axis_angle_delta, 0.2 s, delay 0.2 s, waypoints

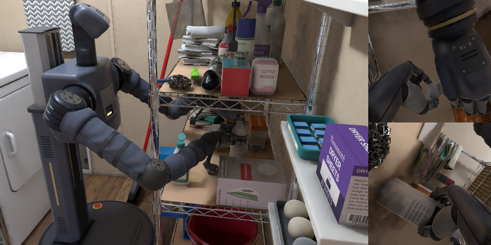R 613 156 742, 85 46 -24, -49 87 -7, 63, tips 15 10 125, 21 89 126, 4 88 125, -13 87 122, -28 86 110. L 618 157 828, 58 62 -53, -73 69 0, 18, tips 15 -24 124, 16 -68 125, 6 -45 63, -10 -42 56, -22 -42 51. Camera 551 -1037 1347, -13 90 -41, 99 15 1

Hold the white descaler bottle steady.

right position: 0.1 0.0 0.0; rotation: 0.67 0.73 0.12 0.2; gripper: 4.9; thumb: 0.3 3.9 -0.9; index: 0.0 -2.1 -0.1; middle: 0.0 -1.4 -0.2; ring: 0.0 -0.5 0.0; little: 0.0 0.0 0.0
left position: 0.0 0.2 -0.2; rotation: 0.01 0.00 -1.00 16.3; gripper: 0.3; thumb: 0.2 -2.2 -0.6; index: 0.3 2.0 -0.6; middle: 0.0 0.0 0.0; ring: 0.1 0.0 0.0; little: 0.1 0.1 0.1
